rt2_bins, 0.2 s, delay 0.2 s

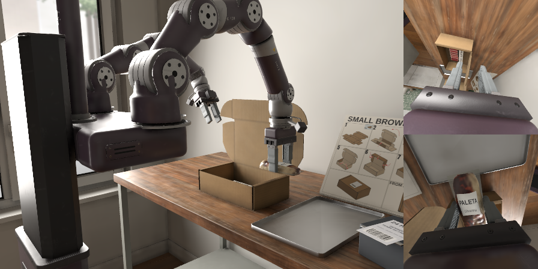R 496 -169 134, 0 -1 -100, -100 1 0, 55. L 580 244 240, -4 -53 -85, 100 -1 -4, 38. Base. Camera -329 -828 411, 61 78 -16, 78 -62 -3

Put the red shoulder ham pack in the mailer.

0 126 164 126 128 128 128 113 128 128 128 128 128 128 151 128 128 128
